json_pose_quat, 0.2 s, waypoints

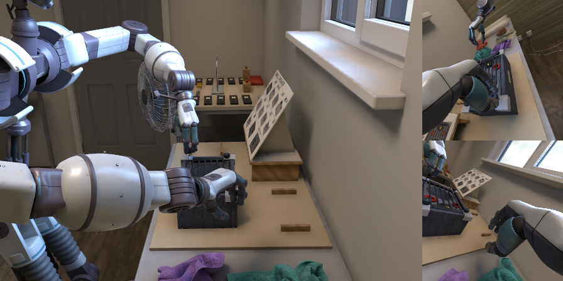R 631 -267 1036, 32 35 -88, 59 66 47, 36, tips 21 29 153, 34 86 155, 9 86 154. L 492 165 1031, 3 -3 -100, -34 94 -4, 14, tips 21 -38 153, 34 -72 155, 9 -74 155. Base. Camera 607 -1193 1588, -2 93 -37, 100 1 -3
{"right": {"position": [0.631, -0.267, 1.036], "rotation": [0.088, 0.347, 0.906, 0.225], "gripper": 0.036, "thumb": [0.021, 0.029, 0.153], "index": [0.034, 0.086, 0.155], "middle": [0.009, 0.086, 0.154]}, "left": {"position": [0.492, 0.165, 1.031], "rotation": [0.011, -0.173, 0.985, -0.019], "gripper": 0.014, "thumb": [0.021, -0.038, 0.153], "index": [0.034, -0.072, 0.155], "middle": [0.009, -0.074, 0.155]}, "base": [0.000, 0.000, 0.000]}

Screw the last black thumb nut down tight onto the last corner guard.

{"right": {"index": [0.034, 0.087, 0.155], "middle": [0.009, 0.087, 0.155]}, "left": {"position": [0.491, 0.165, 1.027], "gripper": 0.000, "thumb": [0.020, -0.045, 0.151], "index": [0.033, -0.069, 0.154], "middle": [0.009, -0.070, 0.153]}}
